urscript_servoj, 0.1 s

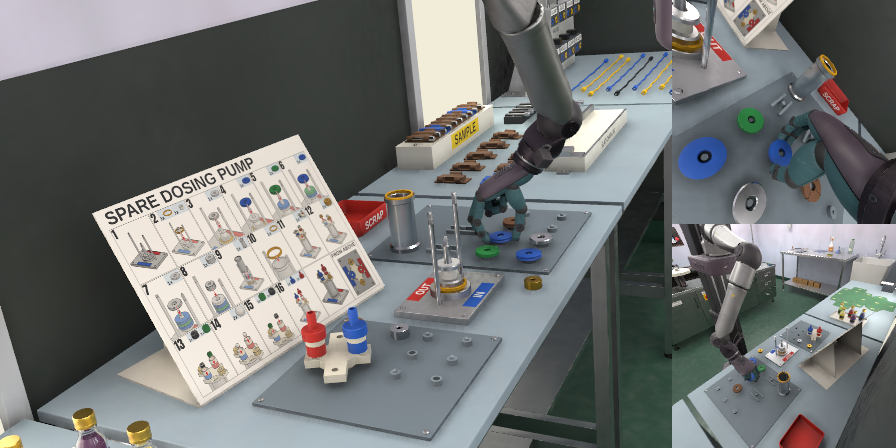R joints 11 102 -36 78 -44 -57 37, 481 -229 823, 1 -3 -100, 97 25 0, 37, tips 15 21 124, 24 72 125, 6 73 125, -10 40 60, -21 40 55. Torso joints 977. Base. Camera -13 1119 1369, 50 -80 -32, -86 -49 -13
servoj([0.1973, 1.7818, -0.6220, 1.3557, -0.7619, -0.9994, 0.6371])
rq_move(158)
set_thumb([0.015, 0.021, 0.124])
set_index([0.024, 0.072, 0.125])
set_middle([0.006, 0.073, 0.125])
set_ring([-0.010, 0.040, 0.060])
set_little([-0.021, 0.040, 0.055])
set_torso([0.977])
set_base([0.000, 0.000, 0.0000])

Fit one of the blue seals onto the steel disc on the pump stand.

servoj([0.1924, 1.7655, -0.6243, 1.3758, -0.7675, -1.0057, 0.6378])
rq_move(197)
set_thumb([0.016, 0.032, 0.122])
set_index([0.023, 0.068, 0.124])
set_middle([0.006, 0.068, 0.124])
set_ring([-0.010, 0.041, 0.057])
set_little([-0.021, 0.041, 0.053])
set_base([0.000, 0.000, 0.0004])
